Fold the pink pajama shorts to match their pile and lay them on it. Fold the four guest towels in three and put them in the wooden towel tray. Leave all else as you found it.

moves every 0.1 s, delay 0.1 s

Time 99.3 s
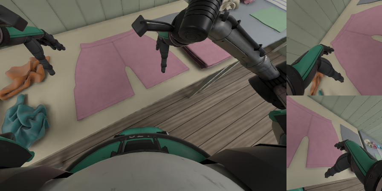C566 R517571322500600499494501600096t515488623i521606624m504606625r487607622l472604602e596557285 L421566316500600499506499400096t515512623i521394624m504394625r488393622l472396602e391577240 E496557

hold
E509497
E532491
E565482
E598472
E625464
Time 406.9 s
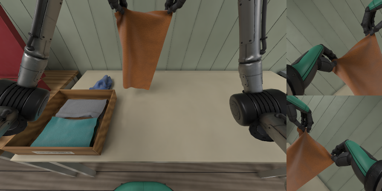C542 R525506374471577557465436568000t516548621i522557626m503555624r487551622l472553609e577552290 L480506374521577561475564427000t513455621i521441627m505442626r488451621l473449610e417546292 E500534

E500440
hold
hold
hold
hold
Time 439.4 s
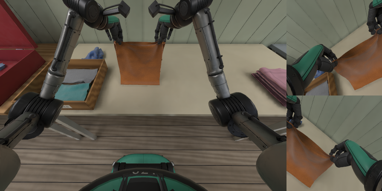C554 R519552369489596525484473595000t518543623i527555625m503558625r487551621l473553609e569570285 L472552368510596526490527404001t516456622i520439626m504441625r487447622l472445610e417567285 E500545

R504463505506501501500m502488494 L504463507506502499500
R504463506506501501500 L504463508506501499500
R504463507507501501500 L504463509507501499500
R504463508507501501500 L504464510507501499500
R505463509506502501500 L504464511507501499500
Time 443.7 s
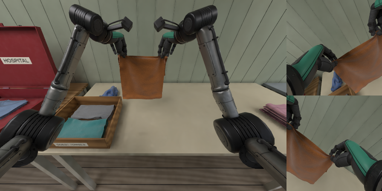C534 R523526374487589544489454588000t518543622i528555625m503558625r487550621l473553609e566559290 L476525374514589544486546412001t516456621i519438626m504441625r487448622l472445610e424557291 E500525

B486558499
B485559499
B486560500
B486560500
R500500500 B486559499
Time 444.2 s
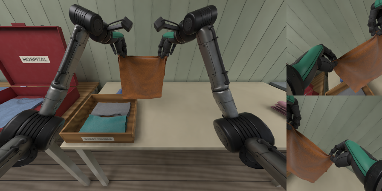C534 R523525374487589544489454588000t518543622i528555625m503558625r487550621l473553609e566560291 L476525374514589544486546412001t516456621i519438626m504441625r487448622l472445610e425557292 E500525

B486556499
B487554500
B487551500
B488548500
B490543500
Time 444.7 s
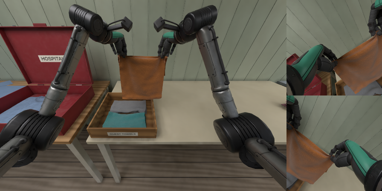C534 R523526374487589544489454588000t518543622i528555625m503558625r487550621l473553609e567560290 L476525374514589544486546412001t516456621i519438626m504441625r487448622l472445610e425557291 E500525

B491539500
B492533500
B493527499
B495521500
B496515500
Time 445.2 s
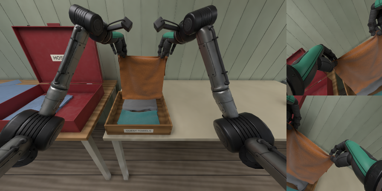C534 R523526374487589544488454588000t518543622i528555625m503558625r487550621l473553609e567560290 L476525374514588544487546412001t516456621i519438626m504441625r487448622l472445610e425557291 E500525

L502500500 B498508500
hold
hold
hold
hold
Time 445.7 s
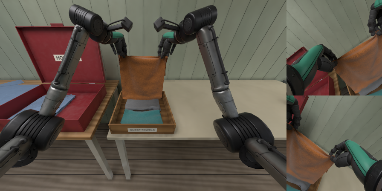C534 R523526374487589544489454588000t518543622i528555625m503558625r487550621l473553609e566560290 L476526374514589544486546412001t516456621i519438626m504441625r487448622l472445610e425557291 E500525

hold
hold
hold
hold
hold
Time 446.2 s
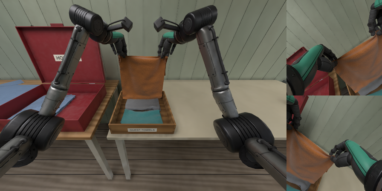C534 R523526374487589544489454588000t518543622i528555625m503558625r487550621l473553609e567560290 L476525374514589544486546412001t516456621i519438626m504441625r487448622l472445610e425557291 E500525

hold
hold
hold
hold
hold
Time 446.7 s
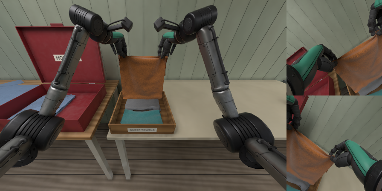C534 R523526374487589544489454588000t518543622i528555625m503558625r487550621l473553609e567560290 L476525374514589544486546412001t516456621i519438626m504441625r487448622l472445610e425557291 E500525

hold
hold
hold
hold
hold
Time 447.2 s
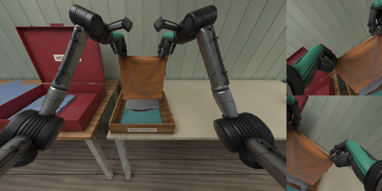C534 R523526374487589544489454588000t518543622i528555625m503558625r487550621l473553609e567560290 L476526374514589544486546412001t516456621i519438626m504441625r487448622l472445610e425557291 E500525

hold
hold
hold
hold
hold
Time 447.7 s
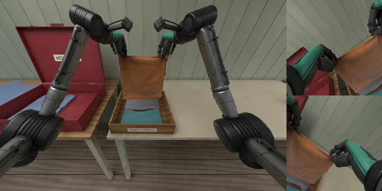C534 R523526374487589544489454588000t518543622i528555625m503558625r487550621l473553609e567560290 L476526374514589544486546412001t516456621i519438626m504441625r487448622l472445610e425557291 E500525

hold
hold
R499505499499500500500 L499505499499500500500
R498511498498500500500 L499511498498500500500
R498518498497500499500 L498518498497500501500
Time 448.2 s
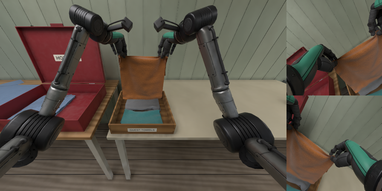C534 R523526374487589544489455588000t518543622i528555625m503558625r487550621l473553609e566560290 L476526374514589544486546412001t516456621i519438626m504441625r487448622l472445610e425557291 E500525

R498522497496500499500 L498522497496500501500
R497524496496500499500 L499524496495500501500
R498524495496500500500 L499524496495500500500
R499524495495500500500 L499524495495500500500
R500524495495500499500 L500524495496500501500
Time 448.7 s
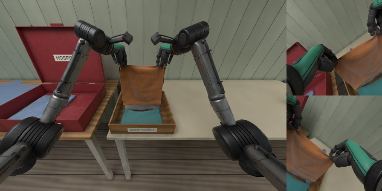C534 R522538372488592538488461591000t517543623i528555625m503558625r487550621l473553609e567566288 L475538372513592537486539409001t516456621i519438626m504441625r487448622l472445610e423563289 E500525

R500523494496500499500 L500524494496500501500
R500523494496500499500 L500523494496500501500
R500518494496500500500 L500517494496500501500
R500512496497500500500 L501512496m501512495
R500506498 L501506498498500500500
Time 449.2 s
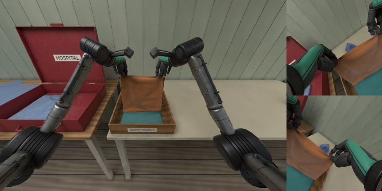C534 R522550369489594531488468594000t517543623i528555625m503558625r487550621l473553609e568572285 L475550369511595531486532406001t516456622i519438626m504441625r487448622l472445610e421568286 E500525

hold
hold
hold
hold
hold
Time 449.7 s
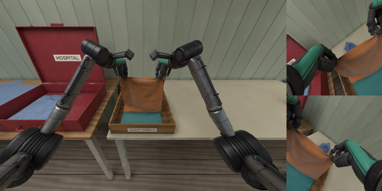C534 R522552368489595530488469594000t517543623i528555625m503558625r487550621l473553609e568573284 L475551369511595529486530406001t516456622i519439626m504442625r487448622l472445610e421569286 E500525

hold
hold
hold
hold
hold
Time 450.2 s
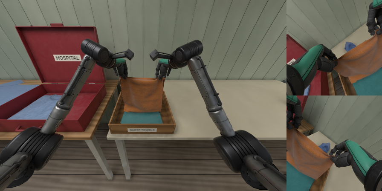C534 R522552368489595530488469594000t517543623i528555625m503558625r487550621l473553609e568573284 L475551369511595529486530406001t516456622i519439626m504442625r487448622l472445610e421569286 E500525

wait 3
R500500493499500500500 L499500493
R500500487498500499500 L499500486498500500500
R500500480496500499500 L499501480497500501500
R499502477495499499500 L499502478496500501500
R500505478495499499500 L500505478495500501500
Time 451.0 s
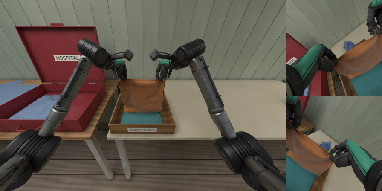C534 R522552362490596526488473595000t517543623i528555625m503558625r487550621l473553609e569573284 L475552362511596527486528405001t516456622i519439626m504442625r487448622l472445610e420570285 E500525

R500508481495500499500 L500508480495500500500
R500513483495500499500 L500513483495500501500
R500518484495500499500 L500518484495500501500
R500521485495500499500 L500521485495500501500
R500522486495500500500 L500522486495500500500
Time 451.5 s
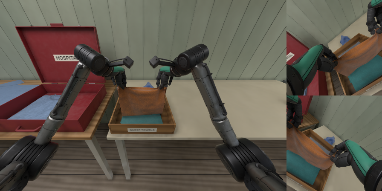C534 R521559352491598518487481597000t517543623i528555625m503558625r487550621l473553609e570578281 L475559352510598518486520403001t516456622i519439626m504442625r487448622l472445610e418574282 E500525

R500522486496500500500 L500522487495500501500
R500521486496500499500 L500521487496500501500
R500521487495500499500 L501521487496500501500t504469483l500501500
R500521488495500499500 L500521487495500500500
R500522488495500499500 L500522488495500501500e493507491
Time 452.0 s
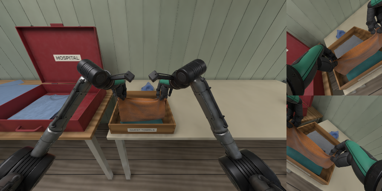C534 R521570345492599510487489599000t517543623i527555625m503558625r487550621l473553609e572584275 L475570345509599511485512402001t516456622i519439626m504442625r487448622l472446610e416580277 E500525

R500521489496500499500 L500521489496500501500i501525490r500501500
R500517491496500500500 L500517492496500500500m501512494
R500511494 L500511494497500500500t505469482
R500506497 L500506497
hold
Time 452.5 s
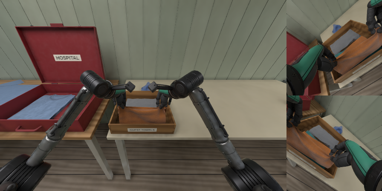C534 R521579340492600505487494599000t517543623i528555625m503558625r487550621l473553609e573589270 L475579340508600504485506401001t514457622i515439626m503442625r487449622l472446610e414584272 E500525

hold
hold
hold
hold
hold
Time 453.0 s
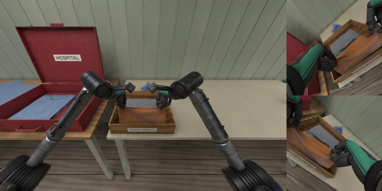C534 R521579340492600505487494599000t517543623i528555625m503558625r487550621l473553609e573589270 L475579340508600504485505401001t514457622i516439626m503442625r487449622l472446610e414584272 E500525

hold
hold
hold
Lt506468482
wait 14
R500505500499500500500 L500505501499500500500
R500511502497500499500 L500511502498500501500
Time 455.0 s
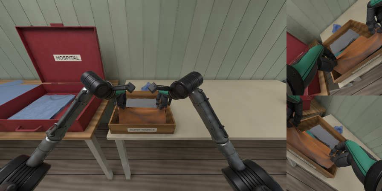C534 R521579340492600505487494599000t517543623i527555625m503558625r487550621l473553609e573589270 L475579340508600504485505401001t514457622i516439626m503442626r487449622l472446610e414584272 E500525

R500516504496500499500 L500516504497501501500
R500517507495500499500 L500518506495501501500
R500518511494500499500 L500518510494500501500
R500516515494500499500 L500516515493499501500
R500514518493500499500 L500514518493500501500
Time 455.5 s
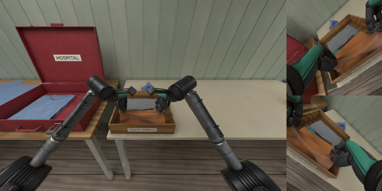C534 R521587343494600497487503599000t517543623i527555625m503557625r487550621l473553609e572590270 L475587343506600497485498401001t514457623i516439626m503442625r487449622l472446610e415585272 E500525

R500514519493500499500 L500513520493500501500
R500513520494500500500 L500513520494500501500
R500512519494500500500 L500512519494500500500
R500511519494500499500 L500511519494500500500
R500512519494500499500 L500512520494500501500
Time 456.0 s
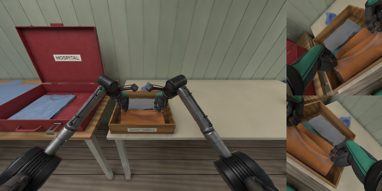C534 R521595352495599484487515598000t517543623i527555625m503557625r487550621l473553609e568586275 L475595352504599484485485402001t514457623i516439626m504442625r487449622l472446610e421582277 E500525

R500513519494500499500e497484513 L500512520494500501500
R499513519494500499500e500480514 L500513519494499501500
R500512520494500499500e499478515 L501513519494499501500
R500513520494500499500e495478515 L500513519494500501500l500501500
R500514519494500499500 L500514518494500501500
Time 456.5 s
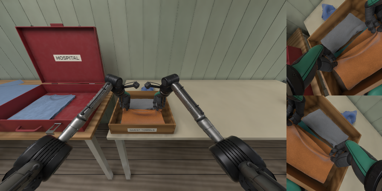C534 R521602362497596472487527595000t517543623i527555625m503557625r487550621l473553609e565577283 L475602362503596473486473405001t514458623i516440626m504443625r487449622l472446610e428576284 E500525

R500514516494500499500 L500514516495500501500
R500513511495500499500 L501512511495500501500
R500509507497500499500 L500509507496500501500
R500505503 L500505503
R500501501500500500500
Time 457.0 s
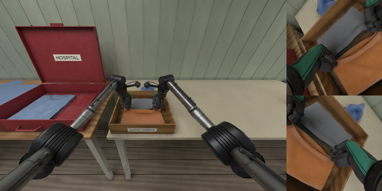C534 R522608369498592462488537592000t517544622i527555625m503557625r487550621l473553609e559568288 L475608369501593462486463408001t514458623i516440626m504443625r487449622l472447610e436569289 E500525

hold
hold
hold
hold
Rt503528485i492484493m501491496r500502500l500501500 Lt505471484i503522491m501509496r500499500l500498500
Rt500511495i493494497m501499499r500509501l499507500 L500500500t503488494i503512495m501501498r500492501l499492500
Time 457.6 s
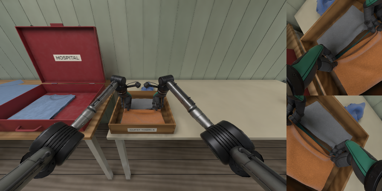C534 R522609369498592462488538592000t517544622i527555625m503557625r487550621l473553609e558568288 L475609369501593463486463408001t514458623i516440626m504443625r487449622l472447610e437569289 E500525

R500500500500501500500t499488501i497507499m501508500r500513500l499516500 Lt501510500i504497499m500491500r500484501l499486500
Rt500480502i499513500m501511500r500516500l500513500 Lt501517502i504491500r501487500l501484500
Rt501478502i498513500m501510500l500508500 L500499501499500500500t500519501i504489500m500489500r500492499l502491500
R500500501t500487501l501506500 L500500501t500512501i502492500m500494500r500495499l501494500
Rt500496500i500502500m500501500r500502500 Lt500503500i501498500m500497500
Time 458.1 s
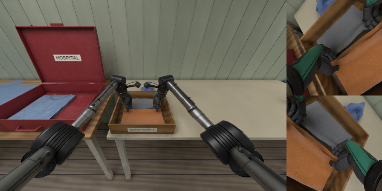C534 R522609369498592462488538592029t515525624i521569625m504569625r487568622l472568609e558568288 L475609370501592462486462408029t515475624i521431625m504432625r488433622l473430610e437568289 E500525

Rt500501500r500501500 L500500500
hold
R500498500i500499500 L500498501
R500492501501500501500 L500492502502500499500
R501485503503500501500t500496500i500503500m500504500r500504500l500504500 L500485502503500499500t500503500i500497500m500497500r500497500l500497500
R502477503505500501500t500491500i500509500m500509500r500509500l500509500 L498478502505500499500t500508500i500491500m500492500r500491500l500491500
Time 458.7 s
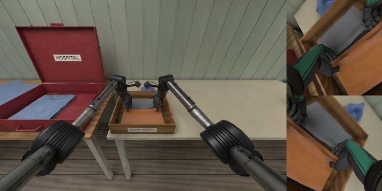C534 R521608370498593462488537592030t515524624i521569625m504569625r487570622l473572609e558567288 L475608370501593463486463408030t515476624i521431625m504430625r487430621l472428610e437567290 E500525

R502472503507500501500t500491500i500509500m500509500r500509500l500509500 L497472503507500499500t500509500i500491500m500491500r500490500l500491500
R503469502509500501500 L496469502509499499500
R505469500512501501500 L496469501512499499500
R506470499513500502500i500501500 L494469500513500498500
R507470499513500502500 L493470499513501498500
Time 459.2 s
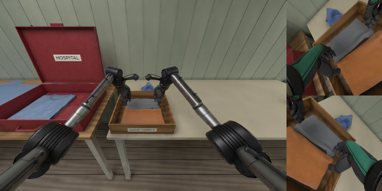C534 R523594372496597477488523597049t515515624i521579625m504579625r487579622l473582610e564568288 L474594372504597477486477404049t515485624i521421625m504421625r487420621l472419610e432568289 E500525

R509470499513500502500 L491470499513500498500
R511471499514500502500 L489470499513500498500
R512471499514500502500 L488471499513500498500
R512472498512500502500 L488472499513500498500
R510477498510500502500e515500495 L490478498511500499500
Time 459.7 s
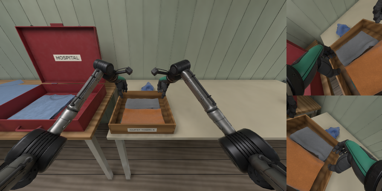C534 R528579372493600502488497599049t515515624i521579625m504579625r487579622l473582610e573572284 L469578373507600501485502401049t515485624i521421625m504421625r487420621l472419610e423571285 E500525

R508485499507500501500 L492484498507500499500
R504492500 L496492499503500500500
R501497500501500500500 L499497500501500500500
hold
hold
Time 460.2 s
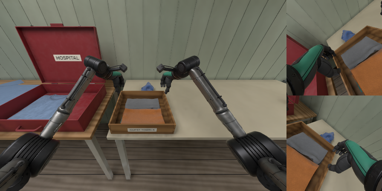C534 R531571372491599513488486598049t515515624i521579625m504579625r487579622l473582610e577572282 L466571373509599512485514402049t515485624i521421625m504421625r487420621l472419610e419572283 E500525

hold
B503497502
L500500500 B508492505
B513486509
B518480512
B524474515
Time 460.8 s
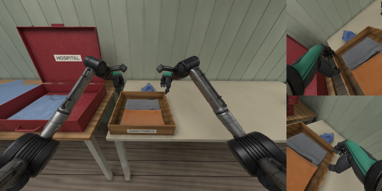C534 R531571372492599513488486598049t515515624i521579625m504579625r487579622l473582610e578572282 L466571373509599513485514402049t515485624i521421625m504421625r487420621l472419610e420573284 E500525

B528470517
B532466520
B535463522
B537461523
B538460524
